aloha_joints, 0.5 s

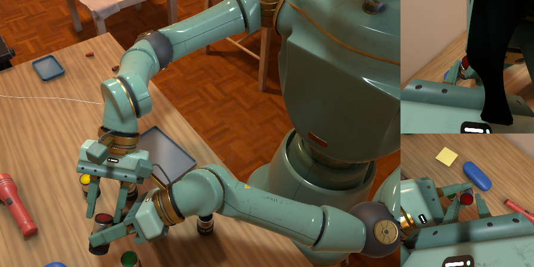R joints 92 26 -55 83 84 -93 30, 728 -119 151, 58 27 -77, 64 -74 22, 37. L joints 85 3 -67 70 35 -51 15, 750 -106 120, 79 -48 -38, -60 -51 -61, 34. Torso joints 167. Camera 825 218 741, -45 -45 -77, -71 70 0
[1.491, 0.045, -1.176, 1.222, 0.603, -0.885, 0.262, 0.31, 1.601, 0.451, -0.968, 1.453, 1.462, -1.631, 0.518, 0.33, 0.167]

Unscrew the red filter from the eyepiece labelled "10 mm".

[1.492, 0.042, -1.174, 1.221, 0.603, -0.892, 0.266, 0.22, 1.577, 0.434, -0.924, 1.450, 1.450, -1.658, 1.719, 0.34, 0.167]
